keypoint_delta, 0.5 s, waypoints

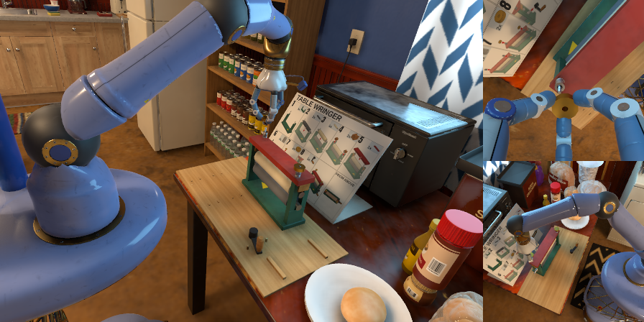R 111 350 861, 0 100 -1, -77 0 -63, 24, tips 0 -18 146, 18 10 146, -17 11 146. Base. Camera 606, 5 51 86, 100 -9 0

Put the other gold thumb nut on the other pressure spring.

R501505505491499493515500511t500505498i492495496m507495496 B500500500
